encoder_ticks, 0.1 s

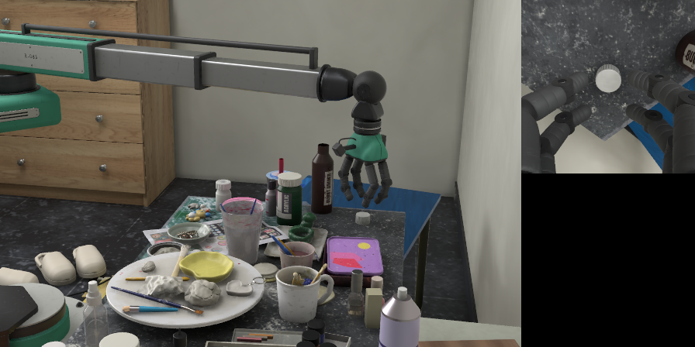R joints 61 286 278 0 -90 -152, 558 -912 664, 0 0 -100, -3 100 0, 35, tips 18 -26 147, 18 25 147, -18 25 147, -18 -25 147. Torso joints 580. Camera -488 -2069 1247, 52 79 -32, 83 -55 0
2741,286,278,2048,1024,314,35,18,-26,147,18,25,147,-18,25,147,-18,-25,147,580

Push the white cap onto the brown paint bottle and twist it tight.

2741,286,278,2048,1024,314,35,18,-26,147,18,26,147,-18,26,147,-18,-26,147,572
